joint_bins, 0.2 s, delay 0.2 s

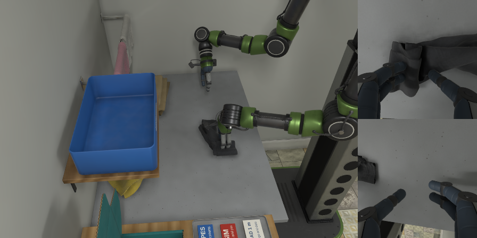R joints 29 6 83 44 -115 66, 438 -316 97, -2 17 -98, 9 -98 -17, 39, tips 0 -29 145, 12 28 146, -12 28 146. L joints -23 -5 87 41 -65 107, 405 3 41, 1 -5 -100, 11 -99 5, 38, tips 0 28 146, 12 -27 147, -12 -27 147. Torso joints 717. Base. Camera 599 876 1001, -1 -73 -68, -100 4 -3

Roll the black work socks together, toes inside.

128 128 128 128 128 128 80 128 128 128 128 128 128 128 128 128 132 124 138 128 121 129 76 128 128 128 128 128 128 128 128 128 128 128 128 128
